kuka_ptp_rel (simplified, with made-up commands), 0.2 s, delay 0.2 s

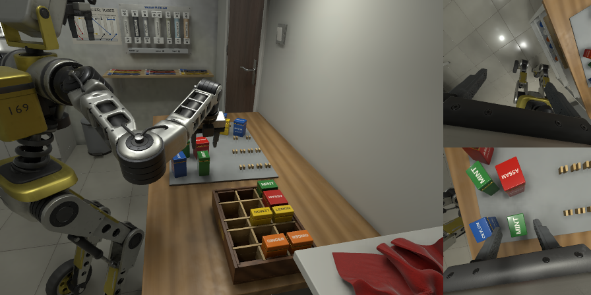R joints 127 114 -118 124 -87 87 -33, 300 -407 125, 23 24 -94, 73 -69 0, 60. L joints -9 139 42 101 144 -100 39, 325 240 411, 0 0 -100, 0 -100 0, 110. Torso joints 374. Base. Camera -294 -850 507, 75 47 -47, 55 -83 4

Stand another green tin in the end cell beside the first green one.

R: PTP_REL {A1 -0.05, A2 0.02, A3 0.02, A4 0.20, A5 -0.02, A6 -0.03, A7 0.17}
